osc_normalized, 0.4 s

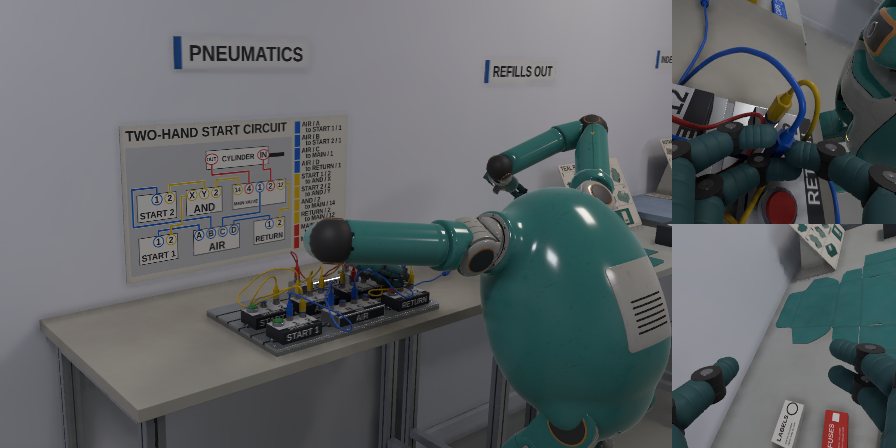R 455 -390 1076, 46 -78 -42, -87 -32 -36, 70, tips 0 -44 144, 12 43 146, -12 43 145. L 324 180 923, -26 -82 -51, -93 7 37, 0, tips 0 9 129, 12 -13 131, -12 5 128. Base. Camera -902 1429 1489, 75 -62 -24, -64 -77 2

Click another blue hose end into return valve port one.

[0.000, 0.000, 0.000, 0.000, 0.000, 0.000, -0.10, 0.000, 0.000, 0.000, 0.000, 0.000, 0.000, 0.000, 0.000, 0.000, 0.001, 0.000, 0.049, 0.000, 0.000, 0.000, 1.00, 0.000, 0.000, 0.000, 0.000, 0.000, 0.000, 0.000, 0.000, 0.000, 0.000, 0.000, 0.000]
